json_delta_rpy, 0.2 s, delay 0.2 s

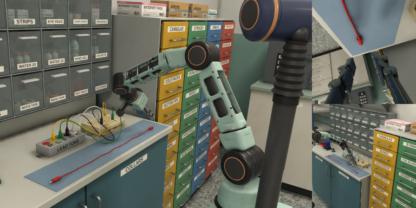R 562 -222 968, 8 -75 -66, 100 6 4, 39. Base. Camera -214 887 1431, 52 -80 -29, -83 -56 6

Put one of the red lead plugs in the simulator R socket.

{"arm": {"position": {"x": -0.1, "y": -2.5, "z": -3.3}}}
